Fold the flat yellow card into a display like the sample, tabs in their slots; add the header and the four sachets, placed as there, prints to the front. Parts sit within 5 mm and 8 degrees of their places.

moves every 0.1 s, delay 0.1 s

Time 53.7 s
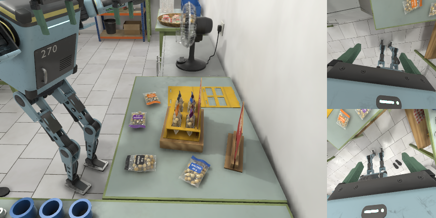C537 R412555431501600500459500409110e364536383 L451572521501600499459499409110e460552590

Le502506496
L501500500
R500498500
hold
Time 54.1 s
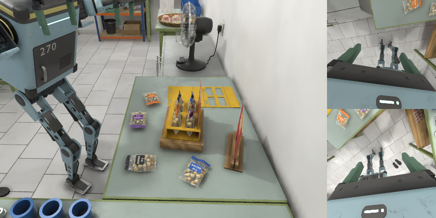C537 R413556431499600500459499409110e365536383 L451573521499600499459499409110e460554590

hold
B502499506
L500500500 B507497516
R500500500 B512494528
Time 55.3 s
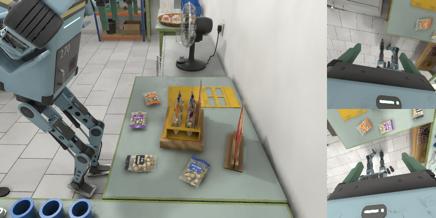C537 R458556446500600499496499400110e432536384 L460573544500600499496499400110e443554612

B533487578
B533487576
B531487572
B528488566
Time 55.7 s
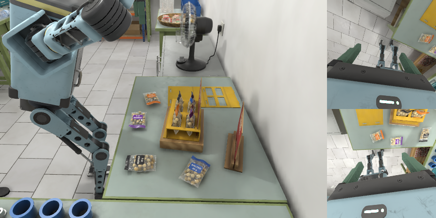C537 R482556464500600499519499402110e470536397 L462573560500600499519499402110e429554621

B524489558
B520491550
B517493541
B513494530
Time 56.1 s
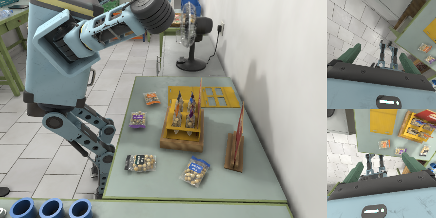C537 R495556479500600499534499406110e494536411 L460573570500600499534499406110e419554626

B508496519
hold
hold
hold
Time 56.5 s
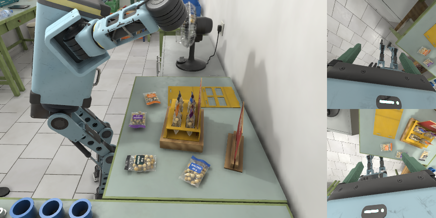C537 R498556482500600499537499407110e499536414 L460573572500600499537499407110e417554627

hold
hold
R502496495504501505460e496500489 L506506494500504500460e502497498
R503489488510503512460e491500475 L511513487500510500460e506495496
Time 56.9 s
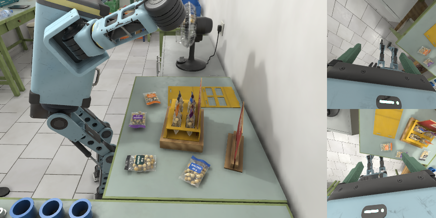C537 R498556482499600500537500407110e499536414 L460573572500600499537499407110e417554627

R505482480517507521460e486504463 L521522476500517499460e513492490
R508477475523510529460e487515460 L529529468500523498500e519489485
R512475474525514534460e490524463 L535535464500527496500e523489482
R514477477524516537470e491529468 L537538463500528494460e529502479
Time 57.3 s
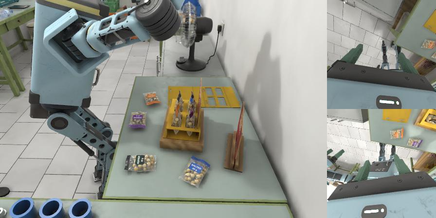C537 R500547473467590529519536409059e494539400 L470584561502600499509499400093e422551623

R515480481523518538500e490529471 L537538463499529493460e532516478
R518483483521520539500 L537539461498529492460e531523478
R520487485518521539500 L537538460497529490473e528528478
R522491487516522539500 L537539459496530490500e525533478
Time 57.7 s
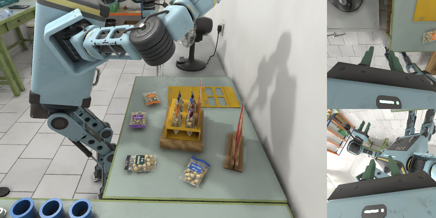C537 R508538464441540570459560431036e488554385 L487603543512599494462499408030e438558611

R524494490515522540500 L537538459494529489500
R525497491514523540500 L537538459492529488500
R527503492512523541500 L536539458489529489500
R529506493510523541500 L536538457487530489500
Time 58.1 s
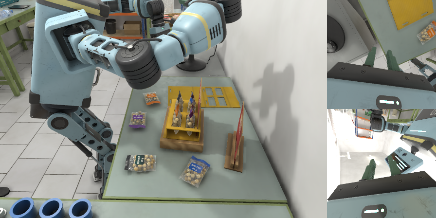C537 R518537461456497590416536460036e481562376 L501617527521595478430499429030e445569604

R531511494509524541500 L535538457485530489500
R531514494508524540500 L533537457483528490500
R529517494506522538500 L529533461482525492500
R528519495505521536500 L526529465483523494500
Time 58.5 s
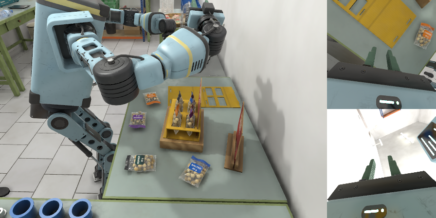C537 R532543458505470595403475497036e465567364 L517634507517582446405499468030e450591589

R528522495505522536500 L521523472485519496500
R529528494504523539500 L515518479488514497500
R524526495503519533500 L508510487492508498500
R515518497501512521500 L503504495
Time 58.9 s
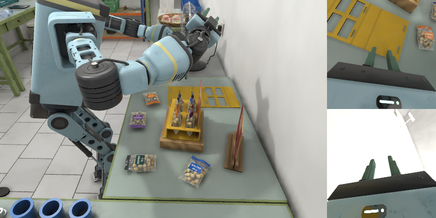C537 R544553456548479585433429520036e458567360 L523641497507571430401500490030e452599575

R509512499500508513500
R508510499500507511500 L501500500500500500500
R508510499500507510500 L500500500
R507510499501506510500
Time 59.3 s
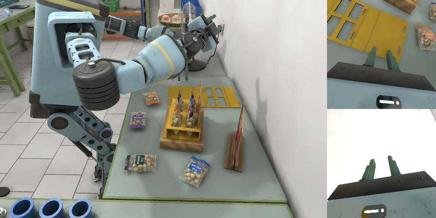C537 R547558455560488579449418527036e457567360 L524641497507571430400500490030e452599574

R507510499500506511500
R508512499500507512500e503507501 Le500501500
R512522499500512520500e507506503 Le501497501
R517532498501518529500
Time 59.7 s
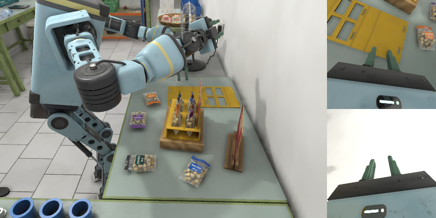C537 R550563455567498574464412530036e458568360 L524642497507571430400500490030e452599574

R520542499500522536500
R518547501499522536500
R515548502498521535500
R513548503497520533500
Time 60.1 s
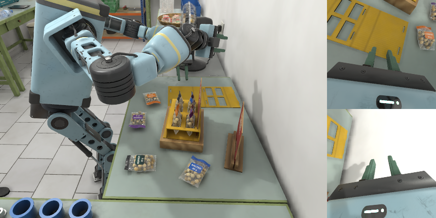C537 R558584455577541548528410532036e470564367 L524641497507571430400500490030e453598574

R510546504497518530500
R507545506497516528500
R505542507496514526500e530489528
R504540507496512524500e528489530
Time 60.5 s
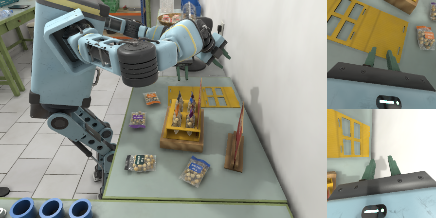C537 R562603457562574528570432524036e484560379 L524642497507571430400500490030e453599574

R503537508496511521500
R502536508496511520500
R501535508496510518500
R501532509496508517500
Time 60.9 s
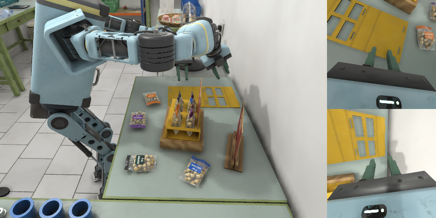C537 R563617460543589516588455515036e492558389 L524642497507571430400500490030e453598574

R500531509496507516500
R500530509497507515500e516505530
R499529509497507514500
R499527509496506513500
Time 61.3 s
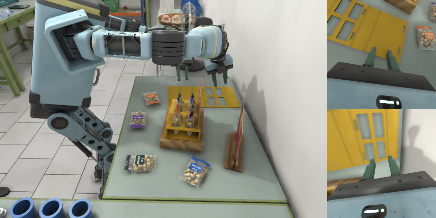C537 R563632464519598506598480505036e502561405 L524641497507571430400500490030e453598574

R499526509496505512500
R499524508497505511500
R499520507498504509500
R499514505499503507500
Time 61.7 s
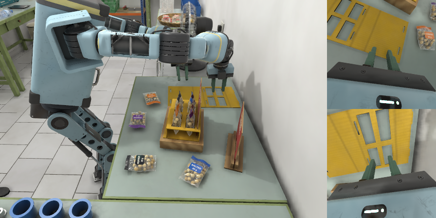C537 R563642468503600501600497499036e506567417 L524642497507571430400500490030e453598574

R499507503499502504500
hold
R500500500
hold
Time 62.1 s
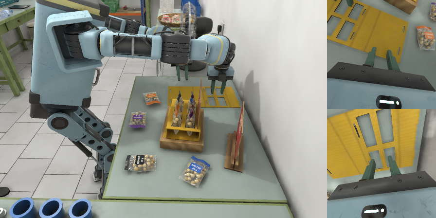C537 R562644468500600500600500497036e507568420 L524641497507571430400500490030e453598574

hold
R501503500 L501503499
R501508499 L502507498500501500500
R501514499500501499500 L502511498
R501518498 L503513499500501500500
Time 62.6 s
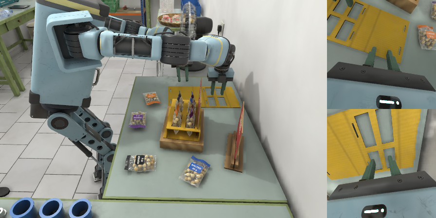C537 R563647468500600500600500496036e507570420 L524644497506571430400500491030e453599572

R501518499e501506504 L502513499500501500500
R501514499 L501510499
R500510500 L500508500
R500507500 L500505500
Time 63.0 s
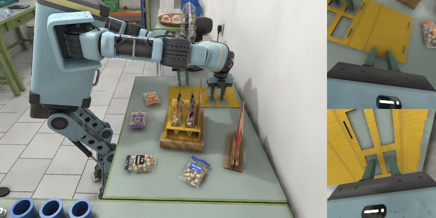C537 R563653468501600500600499496036e507572421 L525648496506571429400500492030e453601570

R500504500 L500504500
R500504500
hold
hold
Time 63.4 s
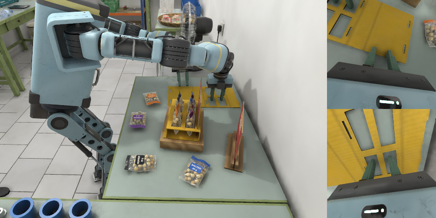C537 R563654468500600500600500496036e507573422 L525650496506571430400500492030e453602569

L500501500
L500503500
L501506500
L501507500
L500509500
